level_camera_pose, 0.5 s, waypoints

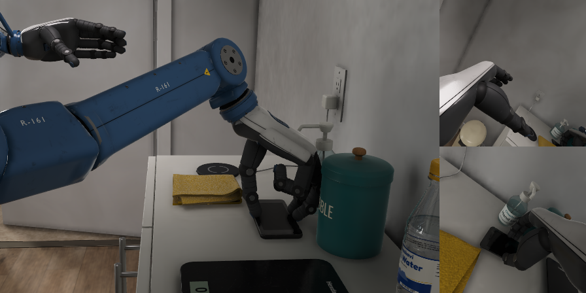R 114 358 830, -1 100 1, 100 1 8, 50, tips 22 29 176, 34 99 178, 9 103 178, -14 58 86, -30 57 78. L -296 134 1249, 86 24 -45, -51 30 -80, 136, tips 21 15 175, 30 -148 177, 6 -149 178, -18 -150 173, -40 -147 146. Camera 386, 1 29 96, 100 -3 0
R529589458499600501600501508050t500500500i500500500m500500500r500500500l500500500 L426533562586524455449530420136t500500500i500500500m500500500r500500500l500500500

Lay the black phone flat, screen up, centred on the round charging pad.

R528586458499600500600501509036t501517497i500495499m500492498r500501498l501501498 L426533562586524455449531420136
